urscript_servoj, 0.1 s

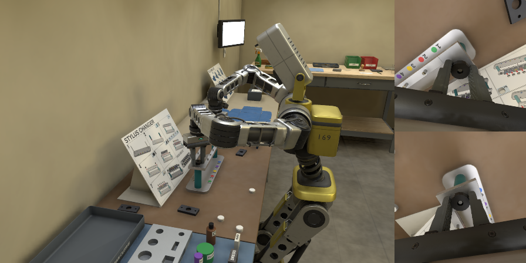R joints 112 36 -110 109 105 -78 168, 410 -127 132, 0 0 -100, -99 17 0, 29. L joints 106 47 -102 111 -80 86 -166, 409 183 133, 0 0 -100, 75 66 0, 29. Torso joints 402. Base. Camera 87 1332 707, 26 -90 -35, -96 -27 0
servoj([1.9592, 0.6298, -1.9271, 1.8991, 1.8312, -1.3621, 2.9274]) # right
rq_move(188) # right
servoj([1.8495, 0.8290, -1.7887, 1.9457, -1.4006, 1.4962, -2.8976]) # left
rq_move(188) # left
set_torso([0.402])
set_base([0.000, 0.000, 0.0000])

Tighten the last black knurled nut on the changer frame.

servoj([1.9582, 0.6303, -1.9260, 1.8990, 1.8307, -1.3628, 2.9209]) # right
rq_move(153) # right
rq_move(153) # left
set_base([0.000, 0.000, 0.0001])
